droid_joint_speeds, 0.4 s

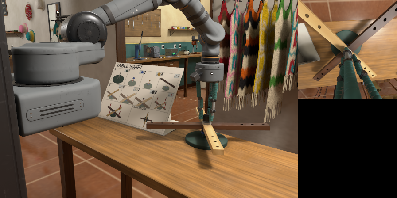R joints -25 43 56 78 -14 53 -72, 629 -70 105, 0 0 -100, 63 -77 0, 30. Torso joints 891. Base. Camera -197 -560 400, 70 67 -24, 69 -72 -1

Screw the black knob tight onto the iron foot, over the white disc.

[-0.17, 0.21, 0.06, -0.14, -0.02, 0.09, 1.96, 1.00, 0.000, 0.000, 0.000, 0.000]
